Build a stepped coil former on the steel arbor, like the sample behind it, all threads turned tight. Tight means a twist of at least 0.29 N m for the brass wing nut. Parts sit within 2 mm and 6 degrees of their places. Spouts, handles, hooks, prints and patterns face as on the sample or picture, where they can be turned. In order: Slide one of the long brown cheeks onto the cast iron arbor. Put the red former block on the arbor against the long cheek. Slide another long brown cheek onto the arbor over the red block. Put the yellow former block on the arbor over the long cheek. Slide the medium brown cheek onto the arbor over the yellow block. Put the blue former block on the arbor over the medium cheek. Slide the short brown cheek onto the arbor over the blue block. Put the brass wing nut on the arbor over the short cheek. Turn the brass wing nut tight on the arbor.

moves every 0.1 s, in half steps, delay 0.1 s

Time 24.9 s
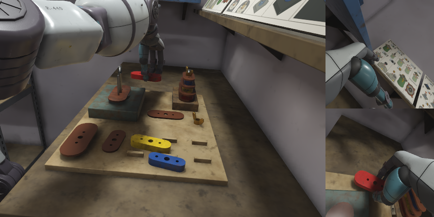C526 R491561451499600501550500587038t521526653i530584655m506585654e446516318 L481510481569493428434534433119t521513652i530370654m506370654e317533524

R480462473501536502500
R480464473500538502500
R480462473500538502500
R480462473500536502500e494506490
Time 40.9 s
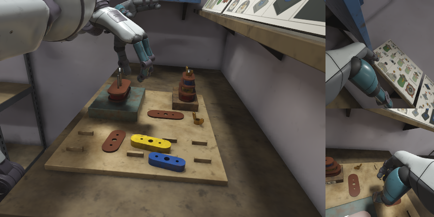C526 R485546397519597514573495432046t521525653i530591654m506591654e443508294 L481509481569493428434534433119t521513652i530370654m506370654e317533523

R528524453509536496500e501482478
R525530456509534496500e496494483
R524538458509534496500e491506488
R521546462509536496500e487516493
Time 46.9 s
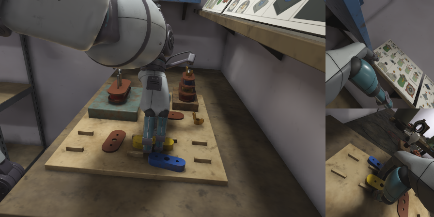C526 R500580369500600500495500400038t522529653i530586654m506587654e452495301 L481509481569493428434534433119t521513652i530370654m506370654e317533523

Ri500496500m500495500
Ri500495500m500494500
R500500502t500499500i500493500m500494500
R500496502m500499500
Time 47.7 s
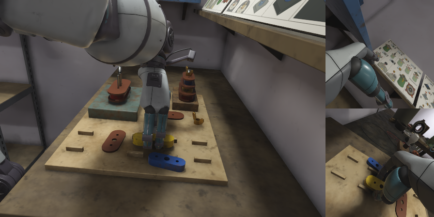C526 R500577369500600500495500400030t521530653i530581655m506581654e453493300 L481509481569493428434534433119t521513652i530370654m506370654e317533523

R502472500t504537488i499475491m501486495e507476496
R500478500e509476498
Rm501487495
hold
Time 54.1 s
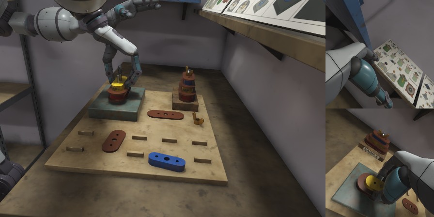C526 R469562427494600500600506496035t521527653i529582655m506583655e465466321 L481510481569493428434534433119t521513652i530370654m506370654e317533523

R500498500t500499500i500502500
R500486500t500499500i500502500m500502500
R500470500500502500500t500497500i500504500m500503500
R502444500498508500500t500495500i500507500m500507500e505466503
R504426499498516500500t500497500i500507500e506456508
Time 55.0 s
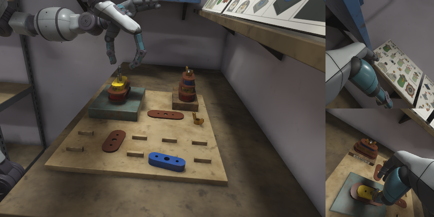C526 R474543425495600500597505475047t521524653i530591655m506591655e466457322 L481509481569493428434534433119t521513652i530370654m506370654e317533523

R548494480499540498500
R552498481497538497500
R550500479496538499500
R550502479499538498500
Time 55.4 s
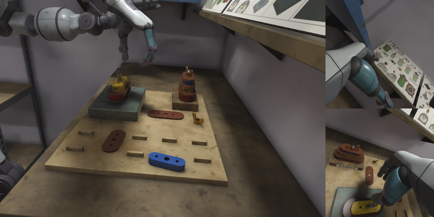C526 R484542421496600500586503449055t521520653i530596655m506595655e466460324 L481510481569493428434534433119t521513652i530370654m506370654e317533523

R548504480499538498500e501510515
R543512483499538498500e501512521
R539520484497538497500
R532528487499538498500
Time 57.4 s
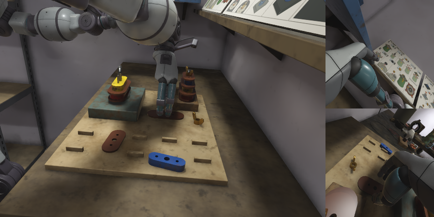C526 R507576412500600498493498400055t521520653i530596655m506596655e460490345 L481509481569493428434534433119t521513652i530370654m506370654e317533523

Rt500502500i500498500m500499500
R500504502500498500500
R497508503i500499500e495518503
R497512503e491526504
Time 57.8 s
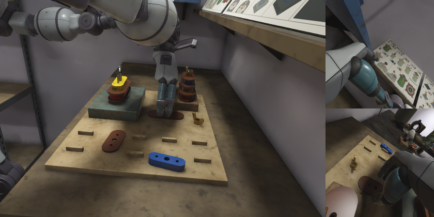C526 R507577412500600498494498400052t521522653i530594655m506595655e460491345 L481510481569493428434534433119t521513652i530370654m506370654e317533523

R500512502e491526502
R501510502
R498514500498498500500
R500510500
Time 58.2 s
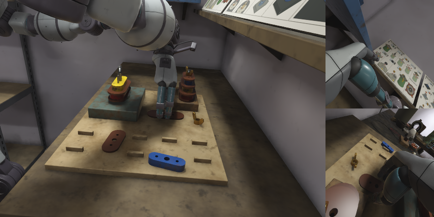C526 R507580412500600498495498400052t521522653i530594655m506595655e459495346 L481510481569493428434534433119t521513652i530370654m506370654e317533523

R500510500500500500500
R500512500
R500500500500500500500t500499500
hold
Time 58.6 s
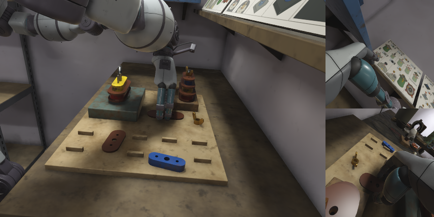C526 R507580412500600498495498400052t522523653i530594655m506595655e458495346 L481510481569493428434534433119t521513652i530370654m506370654e317533523

hold
hold
hold
hold
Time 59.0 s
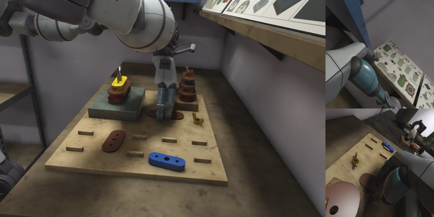C526 R507580412500600498495498400052t521522653i530594655m506595655e458495346 L481509481569493428434534433119t521513652i530370654m506370654e317533523

Rt500502500i500497500m500497499
R500500498t501505499
Rt501515498i500491499m500495499
Rt502523495i500486497m500492498
Rt501518496
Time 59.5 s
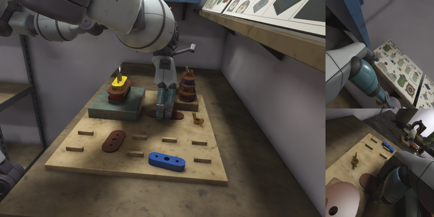C526 R507580412500600498495498400037t522532652i530587654m506590654e458495346 L481510481569493428434534433119t521513652i530370654m506370654e317533523

Rt501513497i500490498m500493499
R500500500t501514497
R500498500i500490498m500493499
R500492502t502516495i500490497m500493498
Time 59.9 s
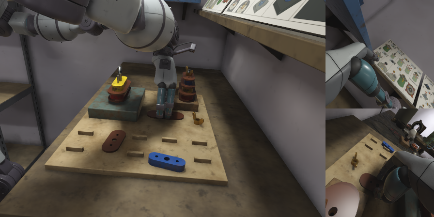C526 R507580412500600498495498400030t522535652i530583654m506588654e458495346 L481510481569493428434534433119t521513652i530370654m506370654e317533523

R500484502t502517495i500489497m500493498
R500476500t502518495m500492498
R500472498
R500472500t502520494i499488497
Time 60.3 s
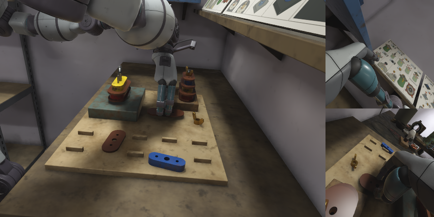C526 R507576412500600498495498400030t521535652i530583654m506587654e459493345 L481509481569493428434534433119t521513652i530370654m506370654e317533523

R500476500
R500482500t503522493i500487496m500491497
R500490500
Rt503524493i500486496
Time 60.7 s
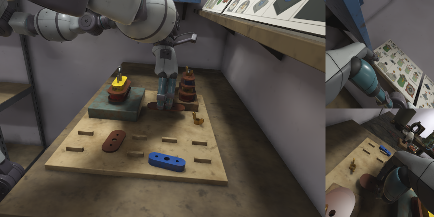C526 R507571412500600498495498400030t521535652i530583654m506587654e460492344 L481510481569493428434534433119t521513652i530370654m506370654e317533523

hold
Rt503525491i499485495m500490496
R498496500t503526491e504488499
R496484501500496500500t504527490i500484494e511468496
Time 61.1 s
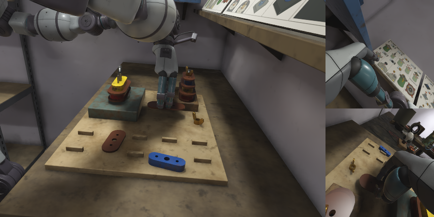C526 R507571412500600498495498400029t521535652i530583654m505587654e460491344 L481510481569493428434534433119t521513652i530370654m506370654e317533523

R493472503500490500500e514456491
R485468505500480500500t504529489i500483494m501489496e512460484
R478470507500472500500e510468476
R473466508500466500500e510470474
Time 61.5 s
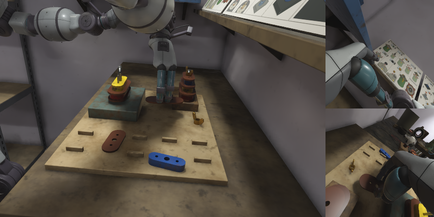C526 R504565413501600498508498400029t521535652i530582653m506587654e463483341 L481510481569493428434534433119t521513652i530370654m506370654e317533524

R471464510501462502500e509466471
R471462508501462502500
R471462508500462500500
R469466509500462500500
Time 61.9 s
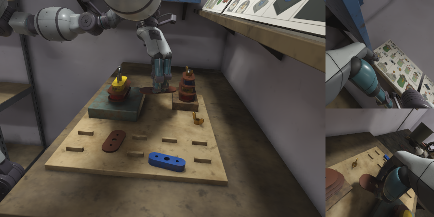C526 R498558415501600498535498406029t521535652i530582653m506587654e464476335 L481509481569493428434534433119t521513652i530370654m506370654e317533524

R471464510500462500500
R471462510500462502500e507458477
R471462510500462500500e507454477
R471464508502462500500e504458474
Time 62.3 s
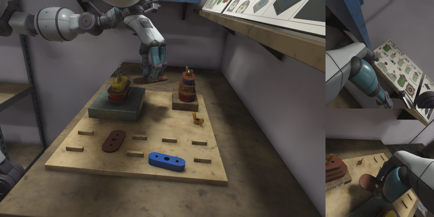C526 R492550417502600499560498420029t521535652i530582653m506587654e466468330 L481510481569493428434534433119t521513652i530370654m506370654e317533524

R471464508502462500500e502460474
R471466510500462502500
R467470509500462502500
R467474511502462500500
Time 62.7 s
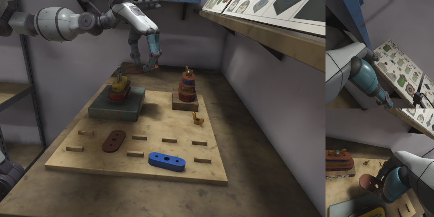C526 R486543419502600499580498440029t521535652i530582653m506587654e466460325 L481510481569493428434534433119t521513652i530370654m506370654e317533524

R462480512502462500500
R460488511500462500500e500472484
R458492513500462500500e500474484
R458496515502462500500e497498479
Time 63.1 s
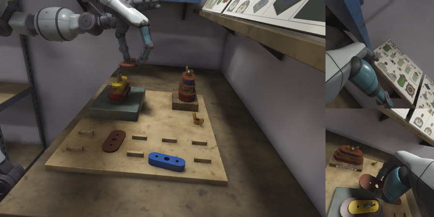C526 R477540421502600500593498464029t521535652i530582653m506587654e466454322 L481509481569493428434534433119t521513652i530370654m506370654e317533524

R458498515502462500500e495508476
R460500511500466500500
R470504507500474500500
R482516506501484502500
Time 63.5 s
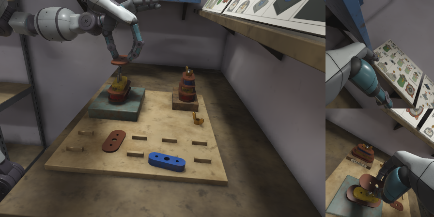C526 R469540424502600501599498487029t521535652i530582653m506587654e465455318 L481509481569493428434534433119t521513652i530370654m506370654e317533524

R493522503
hold
hold
hold
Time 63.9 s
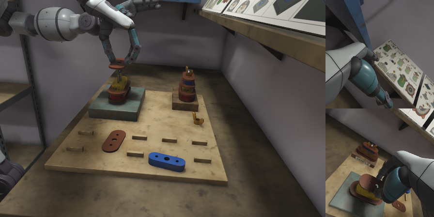C526 R469543424501600501600499490029t521535652i530582653m506587654e465457318 L481509481569493428434534433119t521513652i530370654m506370654e317533523

hold
R500504502
R501508502
R501514502500500502500
R500514500
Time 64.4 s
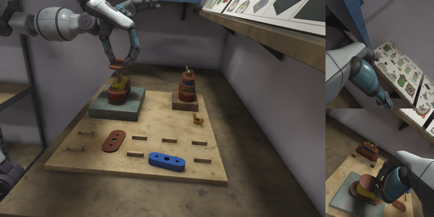C526 R469544424501600501600499490029t521535652i530582653m506587654e465458318 L481510481569493428434534433119t521513652i530370654m506370654e317533523

R498510500
hold
hold
R500510500e501500504
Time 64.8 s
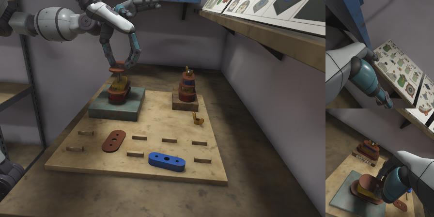C526 R468546424500600501600500490029t521535652i530582653m506588654e465459318 L481509481569493428434534433119t521513652i530370654m506370654e317533523

R500520500e501506506
R500528500e501514506
R502528500e499518504
R502532499e499520504
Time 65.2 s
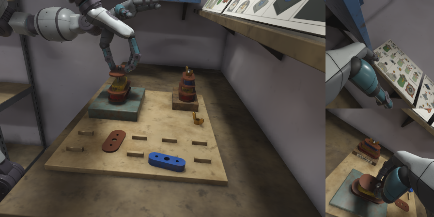C526 R468551424500600501600500490029t521535652i530582653m506588654e465461319 L481510481569493428434534433119t521513652i530370654m506370654e317533523

R500534500t504528491i499483495e499520504
R500532500t503521494i499487497m500491498e499520504 L500500500
R500522500t501507498i499496499m500495499e497514503
R500510500t501497501i500502501m500497500
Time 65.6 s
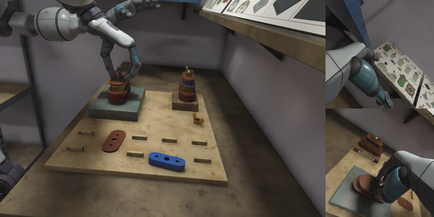C526 R469557424500600501600500490029t521535652i530582654m506587654e465465320 L481509481569493428434534433119t521513652i530370654m506370654e317533523

Rt500496501i500503501
Rt500496501
R500504500t500496501
Rt501496501m499498500
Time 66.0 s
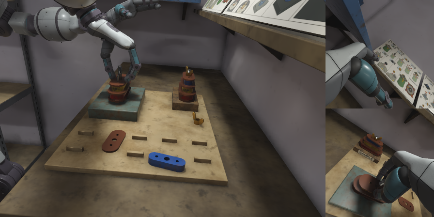C526 R469557424500600501600500490032t521533653i530585655m506586654e465465320 L481509481569493428434534433119t521513652i530370654m506370654e317533523

Rt501494500i500501500m499499500
R498502500t501490500i500505500m500503500
Rt501486500i500508500m500508500
Rt500487500i500508500m500510500
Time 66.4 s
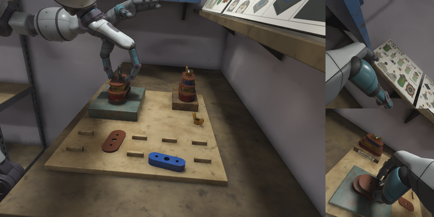C526 R469557424500600501600500490045t522524653i530590655m506589654e465465320 L481510481569493428434534433119t521513652i530370654m506370654e317533523

Rt500497500
Rt500502500m500502500
R500496500
R500486500500502500500
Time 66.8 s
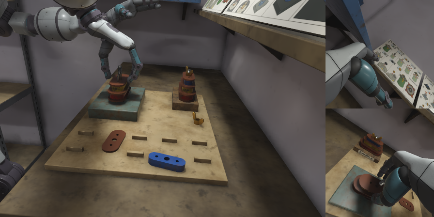C526 R468557424500600501600500490054t522521653i530594655m505595654e465465320 L481509481569493428434534433119t521513652i530370654m506370654e317533523

R500472498t499503500i500498500m500498500
R504450493502506499500t499505500i500496500m500495500e502472490
R508436483503512497500t500509499i500494499m500497499e500464482
R519446461507522497500t500501500i500499500m500499500e495476462
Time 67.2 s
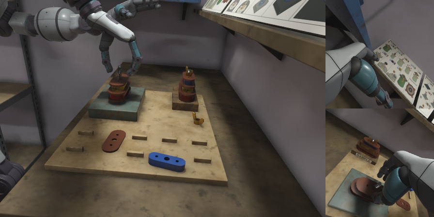C526 R470546422502600503599498484042t522528653i530589654m505591654e465460317 L481509481569493428434534433119t521513652i530370654m506370654e317533523

R533468438509530496500t500502500i500498500m500499500e489492444
R543490422510534494500t501511498i500492499m500495499e483506432
R546496418510536494500t500501500i500499500m500499500e481508432
R546500418510536494500t500496501i500503501e479510433
